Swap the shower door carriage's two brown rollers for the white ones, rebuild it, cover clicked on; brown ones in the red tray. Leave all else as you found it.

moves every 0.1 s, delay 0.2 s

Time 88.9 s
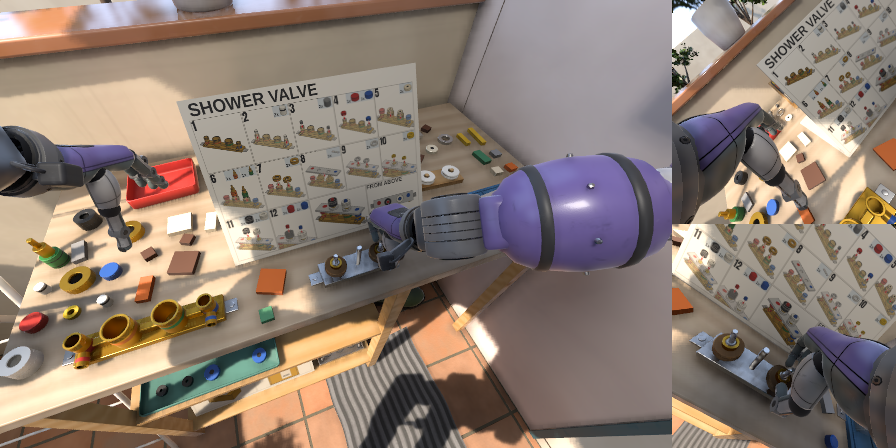C552 R521614322500600500467500594017t518525607i517569608m506544574r490540566e597536281 L428576317500600500499500400096t515512623i521394624m504394625r487393622e373533239 E500552

hold
hold
hold
hold
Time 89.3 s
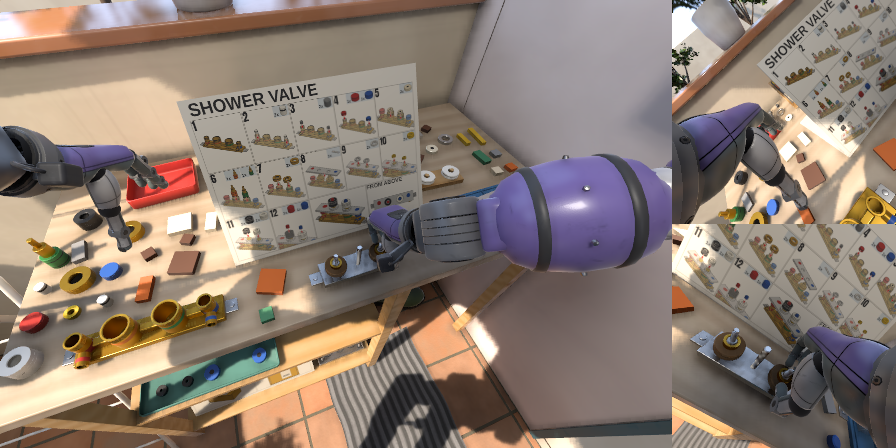C552 R521614322500600500467500594017t518525607i517569608m506544574r490540566e597535282 L428577317500600500499500400096t515512623i521394624m504394625r487393622e373533239 E500552

Rt500505500i500495500
hold
Ri500495500
Ri501495500
Rt500501500i501495500
Rt499498499i500499499
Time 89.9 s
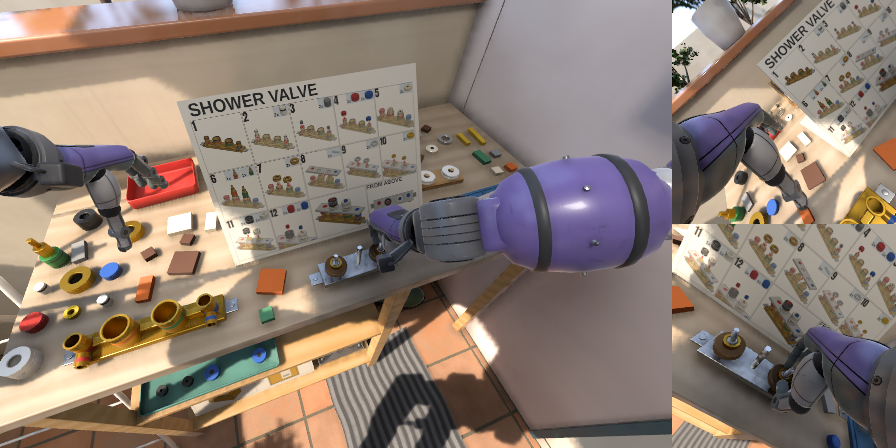C552 R521614322500600500467500594010t518529607i518564608m507544574r490540566e597535282 L428577317500600500499500400096t515512623i521394624m504394625r487393622e373533239 E500552

Rt500501498i500498498m500500499r500500498
Rt500504497i500496497m500500497r500500497
R500495500i501495497
R500487500t500505499i501493498m500500497r500500497
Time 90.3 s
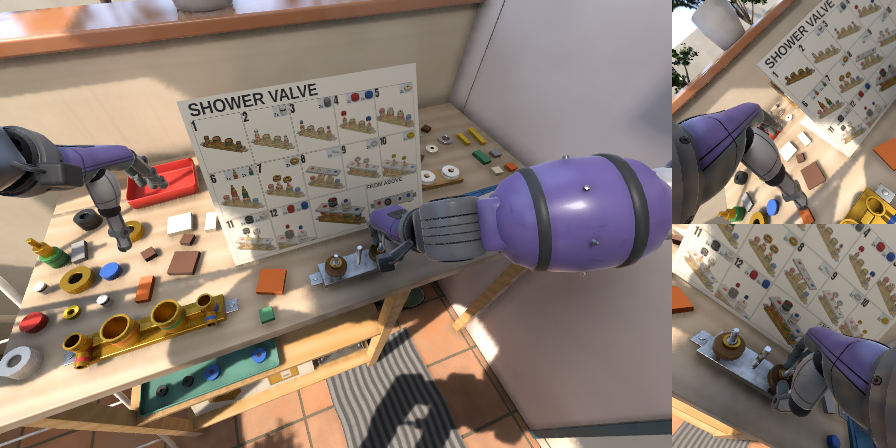C552 R521614322500600500467500594009t517529606i518563607m507544573r490540564e597535281 L428577317500600500499500400096t515512623i521394624m504394625r487393622e373533239 E500552

R500481500m500500497r500500497
R499478500m500500497
R503478502i501494498m500500497r500501497
R508477506500501500500t500502498i500496498m500500497
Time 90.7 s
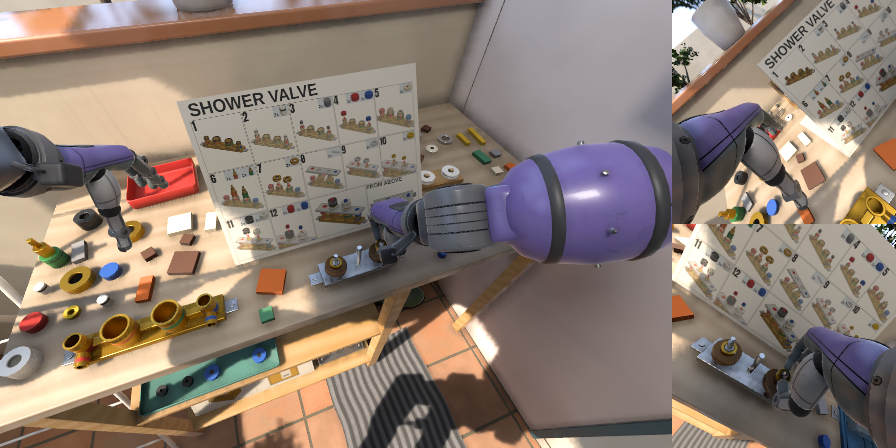C552 R521605322500600500467500594008t517530607i518562608m507544568r490540561e598532281 L428577317500600500499500400096t515512623i521394624m504394625r487393622e373533239 E500552

R518481513500502500500i500497498m500500497r500501498e510483491
R531487522
R540493529500502500500t500501499m500501500
R543497530500502500500i501496499m500500501
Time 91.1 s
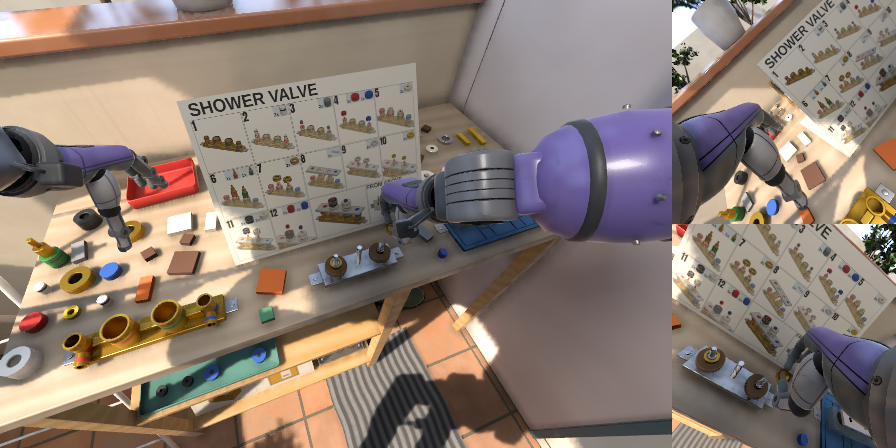C552 R529598327500600500468500595008t518530606i518562608m507544565r490542558e603525276 L428576317500600500499500400096t515512623i521394624m504394625r487393622e373533239 E500552

R542500530500502499500t500502499
R543500531500502499500t500503498i501495498m500500499r500501499e507495491
R540500533500502500500t500504498m500501498e502494497
R537500536500503500500i501494497r500501498
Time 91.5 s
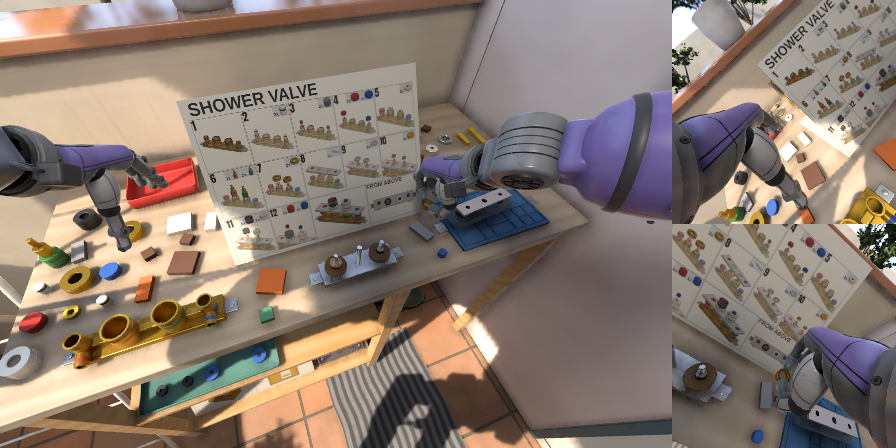C552 R547598340500600500471500596008t518530607i518562608m507544566r490542558e608524270 L428576317500600500499500400096t515512623i521394624m504394625r487393622e373533239 E500552

R532500539t499505497m500500498
R526499543500502500500i501493497
R521500547501502500500
R516501550501502500500
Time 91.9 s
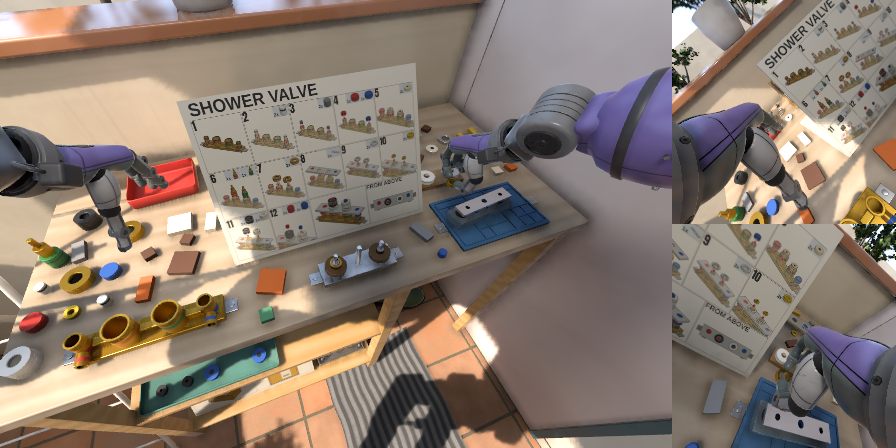C552 R562598357500600499475501597008t518530607i518562608m507545564r490543556e605523274 L428576317500600500499500400096t515512623i521394624m504394625r487393622e373533239 E500552

R513507548501502499500
R511515544501502499500
R509522533500502499500
R504526517e476520513
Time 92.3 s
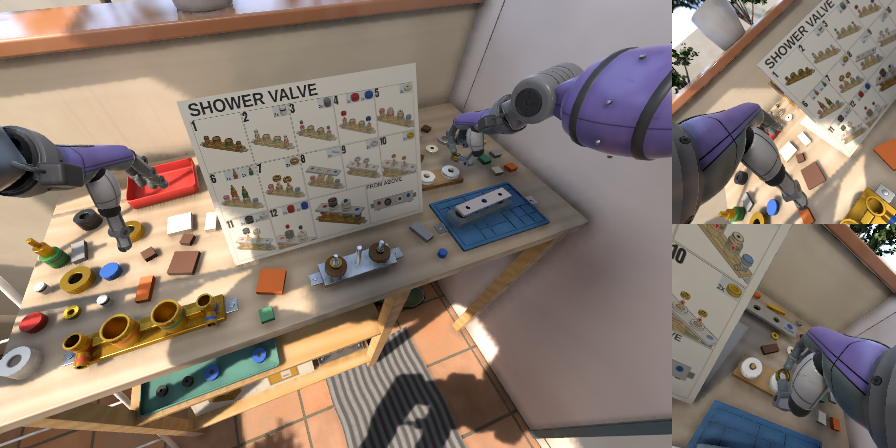C552 R568601378500600500477500597008t518530607i518562608m507544563r490543556e592530286 L428576317500600500499500400096t515512623i521394624m504394625r487393622e373533239 E500552

R501520505501501500500e489511505
R500510501t499503498i501494497m500501499
Rt499501499i501496498
Rm500500501r500500501
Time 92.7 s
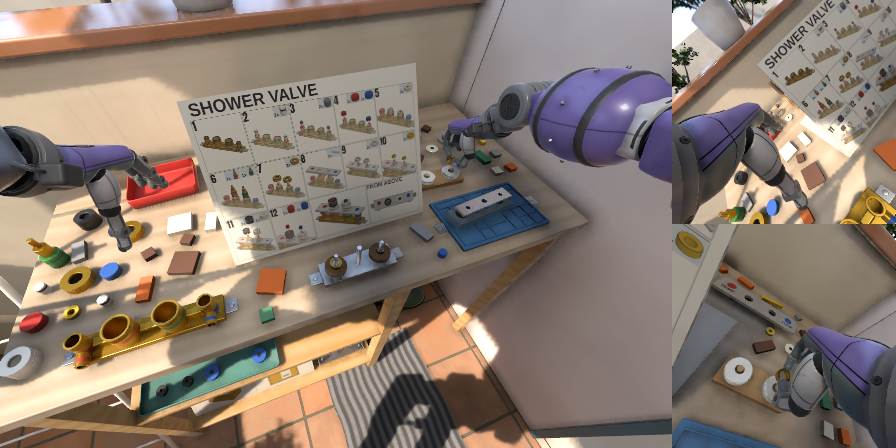C552 R569609382500600500479500598008t518530607i518562608m507545563r490543556e586537289 L428577317500600500499500400096t515512623i521394624m504394625r487393622e373533239 E500552

Rm500499503r500499502
hold
Rm500499503r500499502
hold
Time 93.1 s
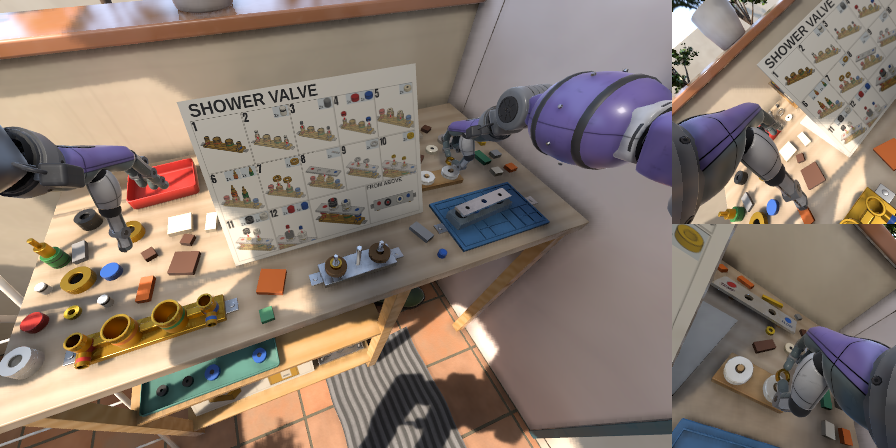C552 R569609382500600500479500598008t517530607i518562608m507544565r490542558e586537289 L428577317500600500499500400096t515512623i521394624m504394625r487393622e373533239 E500552

hold
R504506499
R507512498
R505514498
R502510499
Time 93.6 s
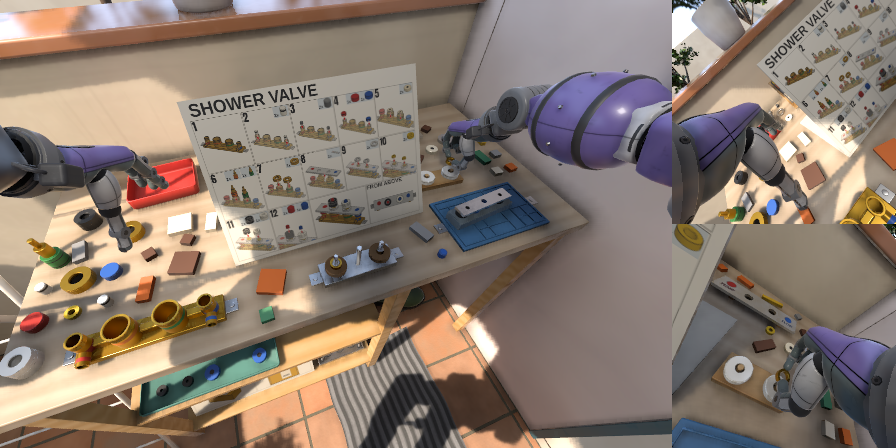C552 R570611382500600500479500598008t517530607i518562608m507544567r490542559e586539289 L428577317500600500499500400096t515512623i521394624m504394625r487393622e373533239 E500552

R500506499
R500502500
hold
hold
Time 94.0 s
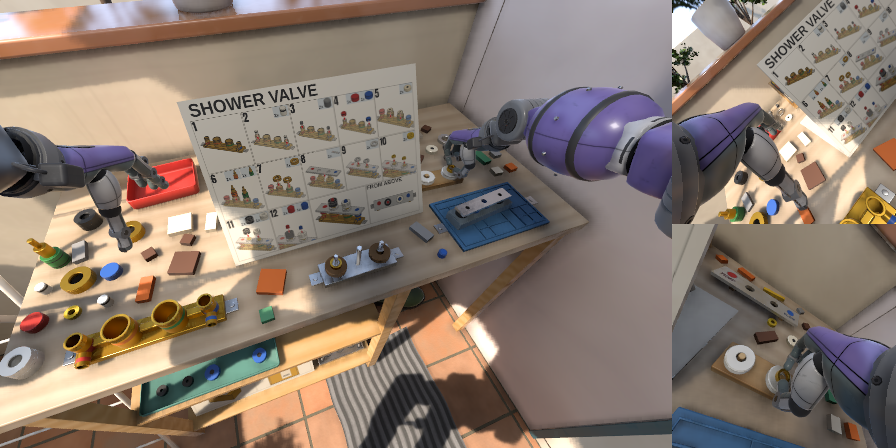C552 R571614381500600500479500598008t517530607i518562608m507544567r490542559e585541289 L428577317500600500499500400096t515512623i521394624m504394625r487393622e373533239 E500552

Rt500501499i500497499
Ri500499500
Rt500499500i500501500
R500498500t500498500
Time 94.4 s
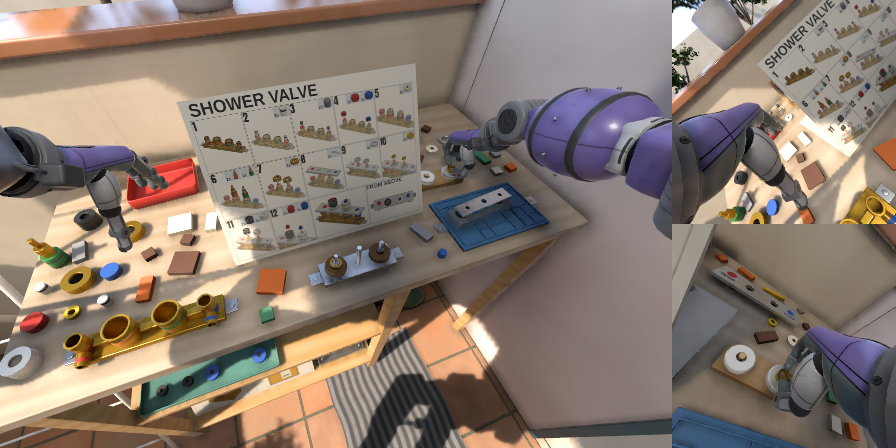C552 R571614381500600500479500598008t517530607i518562608m507544567r490542559e585541289 L428577317500600500499500400096t515512623i521394624m504394625r487393622e373533239 E500552

R500489500t500497500i500502500
R500478498t500496500i500504500m500500501r500500501
R497469488500499499500t499496500i499507500m500500504r500499504
R494468476t500497500m500500505r500499505
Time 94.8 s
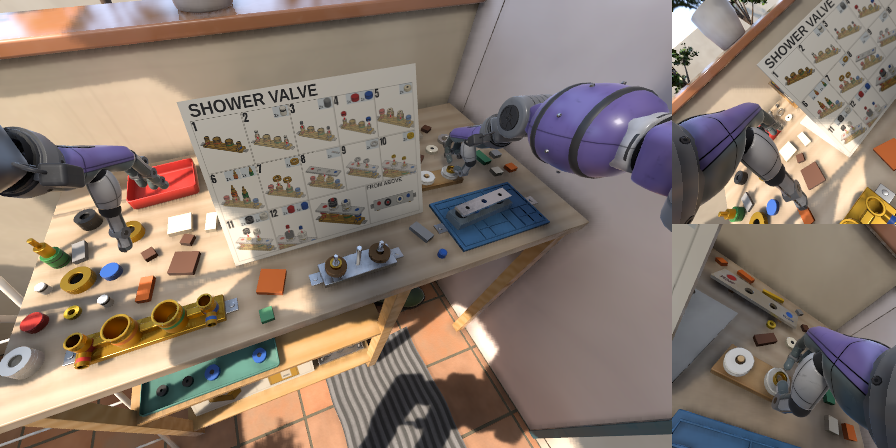C552 R571608380500600500479500598013t517526607i518565608m507544567r490542560e587537288 L428577317500600500499500400096t515512623i521394624m504394625r487393622e373533239 E500552

R491477463500499500500m500500505r500499505e532470478
R487487453499498501500m500500504e531474474
R483494449499498501500
R480497450499498500500r500500501
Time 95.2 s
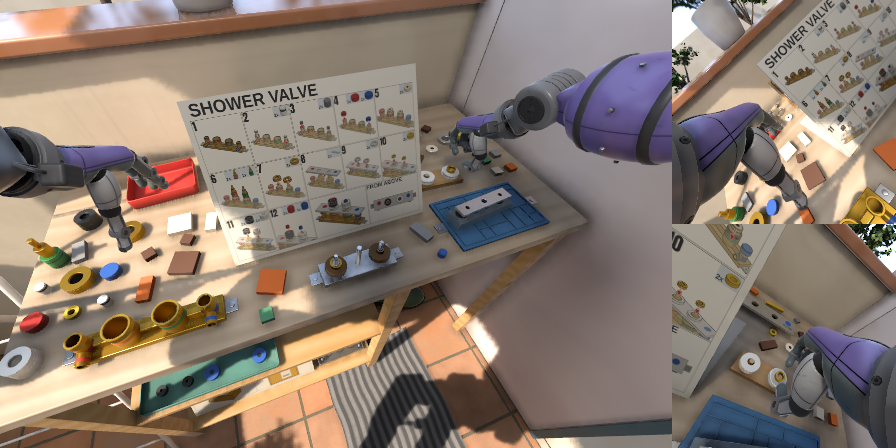C552 R567599367501600501477500597018t517524607i517570608m507544573r490540565e601524279 L428577317500600500499500400096t515512623i521394624m504394625r487393622e373533239 E500552

R474499453499498500500
R468500458499498501500
R461501464499498501500e502500498
R456502469499498500500e493500508
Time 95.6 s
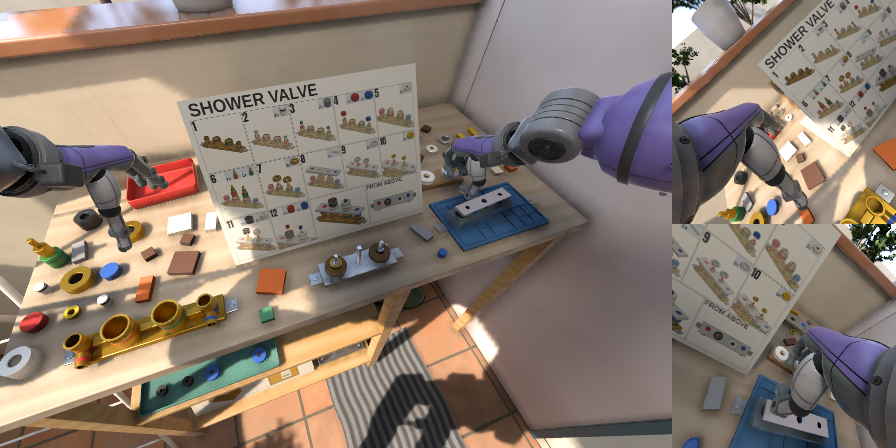C552 R556598347500600501474499597018t517524607i517570608m507544574r490540566e608523270 L428577317500600500499500400096t515512623i521394624m504394625r487393622e373533239 E500552

R453502472e490501513
R452501474500498500500
R454504473499498500500
R453500474500498500500
